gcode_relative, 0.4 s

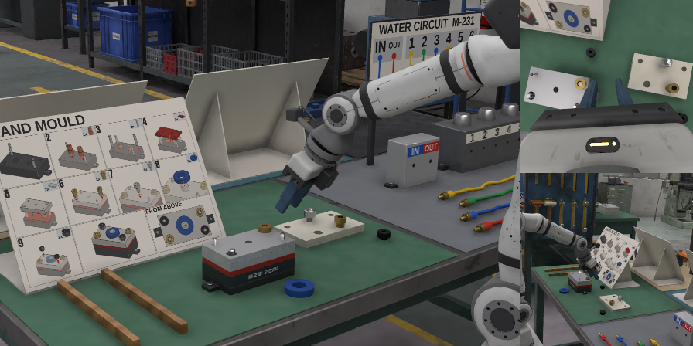R 488 97 109, 51 12 -85, 21 -98 -1, 33. Base. Camera -574 1113 624, 71 -63 -30, -66 -75 1

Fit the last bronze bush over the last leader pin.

G91 G1 X4.1 Y-91.2 Z-6.5 A0.2 B0.2 C-10.9 S46.8
